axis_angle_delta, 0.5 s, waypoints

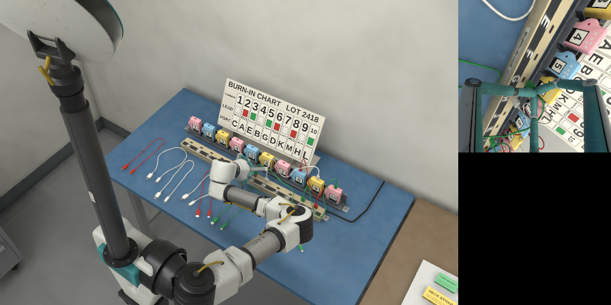R 702 42 837, 72 -5 -69, 69 -1 72, 0, tips 0 -3 164, 7 3 167, -7 3 167. Base. Camera -284 -604 2300, 51 41 -75, 59 -81 -4

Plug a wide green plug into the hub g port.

position: 0.1 -0.1 -0.7; rotation: 0.32 0.44 -0.84 4.4; gripper: 0.0; thumb: 0.0 0.4 -0.2; index: -0.9 -0.5 -0.6; middle: 1.0 -0.4 -0.6
base: 0.0 0.0 0.0
